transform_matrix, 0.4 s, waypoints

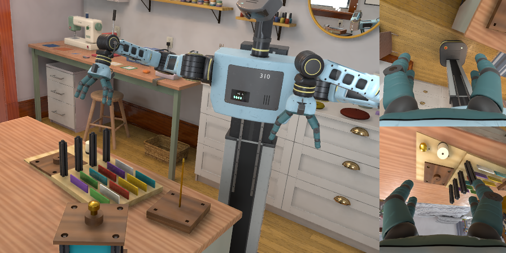R 204 -586 227, 43 -5 -90, 11 99 0, 106, tips 19 -61 132, 19 62 132, -19 62 132, -19 -62 132. L 370 169 277, 0 0 -100, 0 -100 0, 112, tips 19 66 131, 19 -66 131, -19 -66 131, -19 66 131. Base. Camera 1513 147 712, -90 -24 -36, -28 96 8
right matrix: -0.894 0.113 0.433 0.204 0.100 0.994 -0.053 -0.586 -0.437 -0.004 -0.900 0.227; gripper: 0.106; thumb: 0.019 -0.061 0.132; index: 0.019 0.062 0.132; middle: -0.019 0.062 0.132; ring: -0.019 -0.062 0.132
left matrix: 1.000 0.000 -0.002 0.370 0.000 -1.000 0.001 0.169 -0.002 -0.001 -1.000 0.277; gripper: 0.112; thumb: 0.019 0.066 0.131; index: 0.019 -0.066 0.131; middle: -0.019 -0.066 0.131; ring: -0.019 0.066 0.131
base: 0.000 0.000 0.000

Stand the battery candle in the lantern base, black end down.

right matrix: -0.875 -0.223 0.429 0.208 -0.203 0.975 0.094 -0.592 -0.439 -0.004 -0.899 0.189; gripper: 0.072; thumb: 0.019 -0.043 0.131; index: 0.019 0.044 0.132; middle: -0.019 0.044 0.132; ring: -0.019 -0.044 0.132
left matrix: 1.000 0.000 -0.001 0.370 0.000 -1.000 0.001 0.168 -0.001 -0.001 -1.000 0.278
